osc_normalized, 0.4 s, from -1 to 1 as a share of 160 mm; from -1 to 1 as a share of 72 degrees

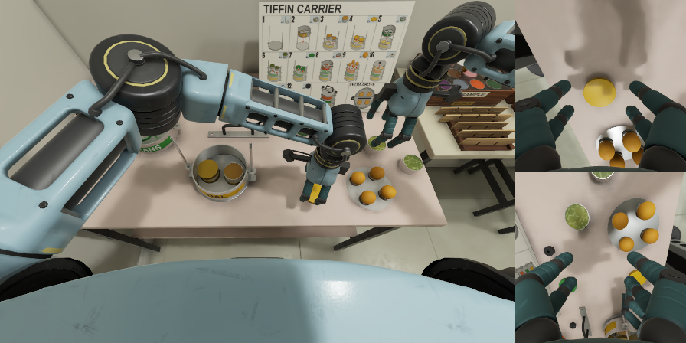R 443 -299 160, 0 0 -100, -100 10 0, 65, tips 19 -41 131, 19 41 131, -19 41 131, -19 -40 131. L 342 -146 60, 0 0 -100, 97 -24 0, 71, tips 18 43 131, 19 -44 131, -19 -44 131, -19 43 131. Base. Head 0 63. Camera 117 -3 575, 45 0 -89, 0 -100 0

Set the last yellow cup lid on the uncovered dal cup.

[0.000, 0.000, 0.000, 0.000, 0.000, 0.000, -0.17, 0.000, 0.000, 0.000, 0.000, 0.000, 0.000, 0.000, 0.000, 0.000, 0.000, 0.000, 0.000, -0.001, 0.000, -0.054, 0.000, 0.000, 0.000, -0.27, 0.000, 0.000, 0.000, 0.000, 0.000, 0.000, 0.000, 0.000, 0.000, 0.000, 0.000, 0.000, 0.000, 0.000, 0.000, 0.000, 0.000]
